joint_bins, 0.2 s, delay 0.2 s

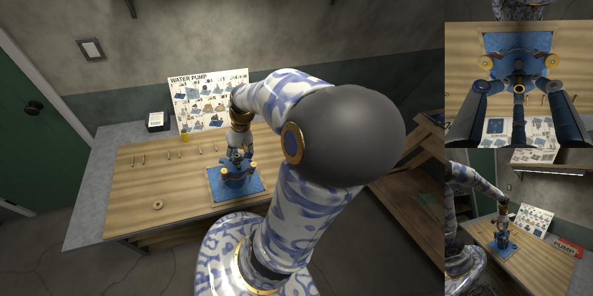R joints 17 1 13 123 1 58 -64, 381 -23 182, -2 2 -100, 53 85 0, 12, tips 0 -15 146, 13 8 145, -10 5 145. Torso joints 525. Base. Camera 13 131 705, 62 -17 -77, -26 -97 0

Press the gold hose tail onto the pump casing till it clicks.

128 127 128 127 128 130 128 0 128 128 128 128 128 128 128 128 128 128 128 128 128
